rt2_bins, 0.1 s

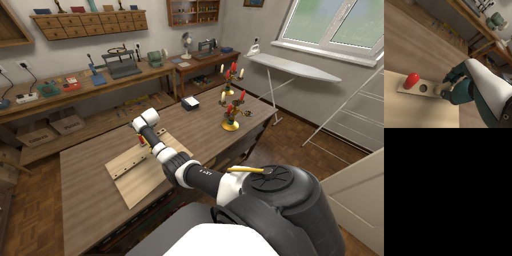R 669 -186 82, 0 0 -100, 99 -17 0, 13, tips 15 32 125, 21 61 126, 4 59 126, -10 40 66, -21 39 59. Base. Head -37 46. Camera 58 -52 696, 55 -42 -72, -61 -79 0

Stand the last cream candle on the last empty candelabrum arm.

0 128 126 138 128 128 126 254 128 128 128 128 128 128 128 128 128 128 128 128 128 128 128 128 128 128 128 128
